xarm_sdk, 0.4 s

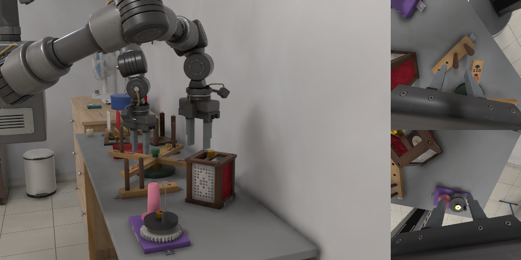R 527 -323 250, 0 0 -100, 46 -89 0, 48. L 424 -28 163, 0 0 -100, -56 83 0, 40. Base. Camera 158 -1359 541, 32 92 -23, 94 -33 0
right.set_servo_cartesian([527.1, -323.2, 250.2, 180.0, 0.2, 27.5])
right.set_gripper_position(373)
left.set_servo_cartesian([424.4, -27.9, 163.1, -179.8, 0.0, -145.9])
left.set_gripper_position(309)
base.move(0.0, 0.0, 0.0)

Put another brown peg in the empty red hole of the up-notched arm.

right.set_servo_cartesian([527.2, -323.5, 250.1, 180.0, 0.2, 27.5])
left.set_servo_cartesian([424.5, -28.5, 149.7, -179.8, 0.0, -145.8])
